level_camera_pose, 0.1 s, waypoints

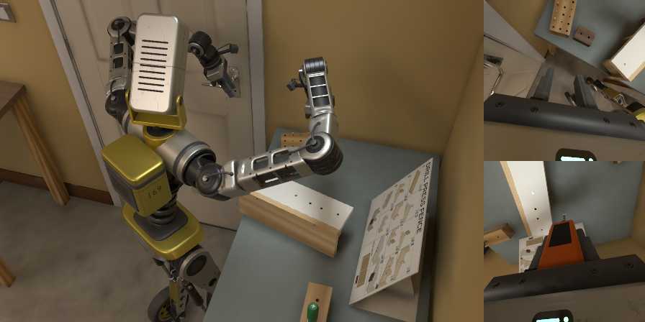R 182 1080 1154, 13 99 -6, 38 1 92, 42. L -96 1130 1411, 42 91 -3, -4 -1 -100, 36. Base. Camera 1445, -4 73 69, 100 5 0
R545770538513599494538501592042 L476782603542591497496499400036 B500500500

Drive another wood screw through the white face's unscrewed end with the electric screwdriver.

R554767514509600497535499594032
